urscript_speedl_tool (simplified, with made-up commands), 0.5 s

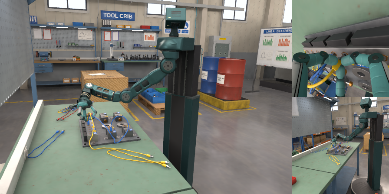R -353 492 1321, 28 84 -47, 54 26 80, 10, tips 0 -14 134, 10 6 135, -12 7 135. Base. Camera 1414, 1 24 97, 100 -2 0

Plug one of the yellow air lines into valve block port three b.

speedl(in_tool([-0.003, -0.002, -0.006, 0.00, 0.00, 0.00]), a=5)
rq_move(255)
set_thumb([0.000, 0.002, -0.001])
set_index([0.000, 0.000, 0.000])
set_middle([0.001, -0.002, -0.002])
set_base([0.000, 0.000, 0.000])
